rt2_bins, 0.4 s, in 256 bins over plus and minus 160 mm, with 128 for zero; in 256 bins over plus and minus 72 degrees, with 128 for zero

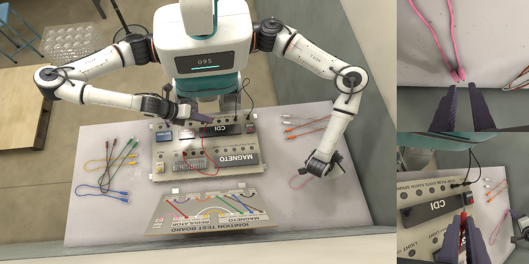R 282 -9 201, -5 71 -70, 32 68 66, 10. L 437 532 47, -29 67 -68, -92 -39 0, 21. Base. Camera 653 -1 1017, -37 -6 -93, 6 99 -9

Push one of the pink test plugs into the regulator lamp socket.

0 116 74 124 122 91 170 255 128 128 128 128 128 128 212 128 128 128
